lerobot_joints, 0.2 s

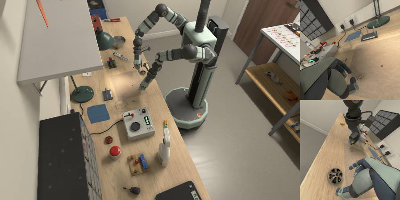R joints 135 -10 3 91 -40 -16 -24, 516 10 45, -15 9 -98, 53 85 0, 40, tips 12 3 104, 13 76 106, 5 37 63, -8 34 56. L joints 130 23 40 110 54 16 37, 563 194 33, 21 -24 -95, -74 -68 0, 6, tips 14 -26 90, 15 -53 91, 5 -37 62, -9 -33 56. Torso joints 670. Base. Camera 832 1123 1115, -21 -58 -79, -95 32 2
{"right_j1.pos": 134.7, "right_j2.pos": -10.4, "right_j3.pos": 2.8, "right_j4.pos": 91.2, "right_j5.pos": -39.7, "right_j6.pos": -16.4, "right_j7.pos": -23.7, "right_grip.pos": 50, "right_thumb_x.pos": 12.3, "right_thumb_y.pos": 3.5, "right_thumb_z.pos": 104.1, "right_index_x.pos": 12.6, "right_index_y.pos": 75.7, "right_index_z.pos": 105.6, "right_middle_x.pos": 5.1, "right_middle_y.pos": 36.6, "right_middle_z.pos": 62.6, "right_ring_x.pos": -8.4, "right_ring_y.pos": 33.8, "right_ring_z.pos": 55.6, "left_j1.pos": 130.2, "left_j2.pos": 23.3, "left_j3.pos": 39.5, "left_j4.pos": 109.6, "left_j5.pos": 54.2, "left_j6.pos": 15.8, "left_j7.pos": 37.2, "left_grip.pos": 7, "left_thumb_x.pos": 14.5, "left_thumb_y.pos": -26.3, "left_thumb_z.pos": 90.2, "left_index_x.pos": 15.0, "left_index_y.pos": -52.6, "left_index_z.pos": 91.2, "left_middle_x.pos": 5.3, "left_middle_y.pos": -36.9, "left_middle_z.pos": 62.3, "left_ring_x.pos": -8.8, "left_ring_y.pos": -33.5, "left_ring_z.pos": 55.9, "t1.pos": 669.5, "forward.pos": 0.0, "left.pos": 0.0, "turn_left.pos": 0.0}

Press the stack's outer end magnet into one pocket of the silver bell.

{"right_j1.pos": 134.7, "right_j2.pos": -10.4, "right_j3.pos": 2.8, "right_j4.pos": 91.2, "right_j5.pos": -39.8, "right_j6.pos": -16.5, "right_j7.pos": -23.7, "right_grip.pos": 50, "right_thumb_x.pos": 12.4, "right_thumb_y.pos": 3.3, "right_thumb_z.pos": 104.1, "right_index_x.pos": 12.1, "right_index_y.pos": 75.6, "right_index_z.pos": 104.9, "right_middle_x.pos": 5.2, "right_middle_y.pos": 36.6, "right_middle_z.pos": 63.3, "right_ring_x.pos": -8.3, "right_ring_y.pos": 33.8, "right_ring_z.pos": 55.8, "left_j1.pos": 126.6, "left_j2.pos": 24.7, "left_j3.pos": 39.1, "left_j4.pos": 110.6, "left_j5.pos": 50.6, "left_j6.pos": 23.7, "left_j7.pos": 42.2, "left_grip.pos": 8, "left_thumb_x.pos": 14.3, "left_thumb_y.pos": -25.9, "left_thumb_z.pos": 90.0, "left_index_x.pos": 14.7, "left_index_y.pos": -52.9, "left_index_z.pos": 90.7, "left_middle_x.pos": 5.3, "left_middle_y.pos": -36.9, "left_middle_z.pos": 62.4, "left_ring_x.pos": -8.8, "left_ring_y.pos": -33.5, "left_ring_z.pos": 56.0, "t1.pos": 669.6, "forward.pos": 0.0, "left.pos": 0.0, "turn_left.pos": 0.0}
